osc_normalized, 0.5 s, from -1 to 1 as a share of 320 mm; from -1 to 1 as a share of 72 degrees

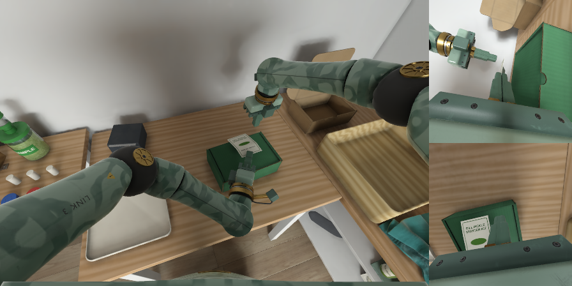R 600 -149 158, 10 4 -99, 38 -93 0, 0. L 471 -113 137, 96 -27 -4, -5 -1 -100, 0. Base. Head 0 52. Camera 115 0 654, 62 0 -78, 0 -100 0

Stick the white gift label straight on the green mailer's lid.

[-0.068, 0.082, -0.065, 0.000, 0.000, 0.007, 1.00, -0.012, -0.011, -0.047, -0.013, 0.018, 0.011, 1.00, 0.000, 0.000, 0.000, 0.000, 0.000]
